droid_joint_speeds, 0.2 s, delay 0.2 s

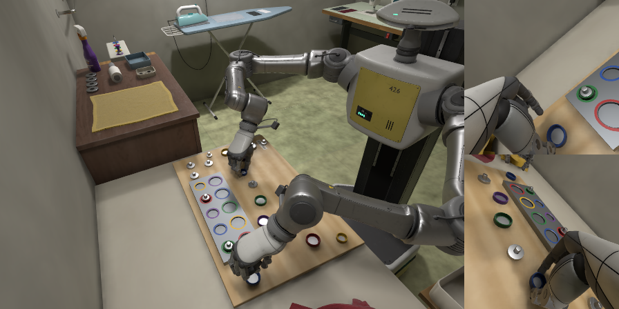R joints 69 65 -63 110 -116 63 -135, 603 -162 31, -1 0 -100, 94 34 -1, 13, tips 15 30 134, 17 71 135, 7 47 77, -11 43 69. L joints 68 44 -52 85 56 -70 37, 807 178 71, 0 -1 -100, -96 26 0, 31, tips 13 -18 134, 16 -83 135, 7 -47 80, -11 -43 71. Torso joints 544. Base. Camera 1003 483 713, -38 -68 -62, -84 53 -7

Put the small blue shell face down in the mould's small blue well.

[0.25, -0.27, 0.03, -0.37, 0.14, 0.15, -0.13, 1.00, 0.000, 0.000, 0.000, 0.000, 0.000, 0.000, 0.000, 0.000, -0.008, 0.000, 0.003, -0.009, 0.00, 0.00, 0.00, -0.01, 0.00, 0.00, 0.00, 0.70, 0.000, 0.000, 0.000, 0.000, 0.000, 0.000, 0.000, 0.000, 0.000, 0.000, 0.000, 0.000, 0.000, 0.000, 0.000, 0.00]
